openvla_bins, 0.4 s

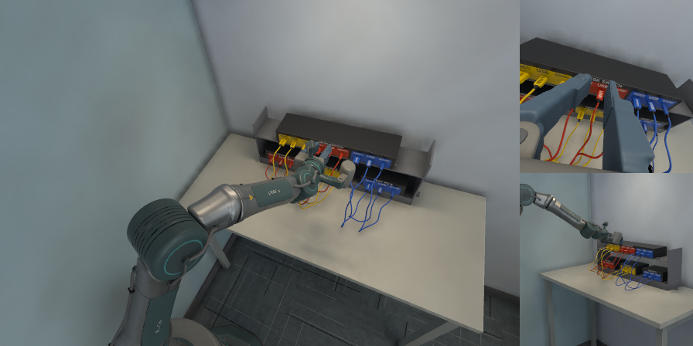R 221 -78 923, 47 -46 75, 88 30 -37, 25. Base. Camera 945, -13 -63 -77

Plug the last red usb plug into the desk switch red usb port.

73 140 78 97 109 139 101 128 128 128
